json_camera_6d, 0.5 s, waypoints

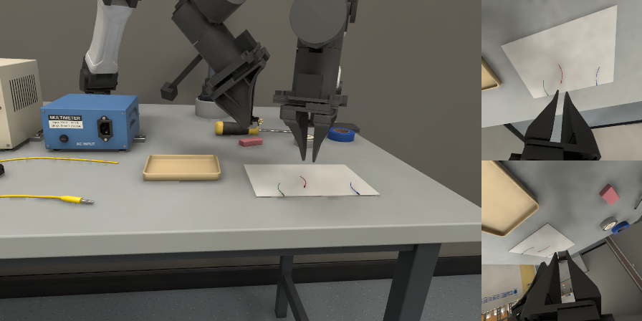R 6 -69 592, 62 72 30, 20 -52 83, 16. L 103 -10 521, -8 97 23, 94 15 -31, 12. Camera 214, 5 -94 -33
{"right": {"position": [0.006, -0.069, 0.592], "rotation": [-0.756, 0.456, 0.470, 0.200, -0.522, 0.829], "gripper": 0.016}, "left": {"position": [0.103, -0.010, 0.521], "rotation": [0.333, -0.186, 0.924, 0.939, 0.150, -0.308], "gripper": 0.012}}

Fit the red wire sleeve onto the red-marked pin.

{"right": {"position": [0.006, -0.069, 0.592], "rotation": [-0.756, 0.455, 0.470, 0.200, -0.523, 0.828], "gripper": 0.012}, "left": {"position": [0.101, 0.028, 0.536], "rotation": [0.335, -0.325, 0.884, 0.941, 0.158, -0.299], "gripper": 0.012}}
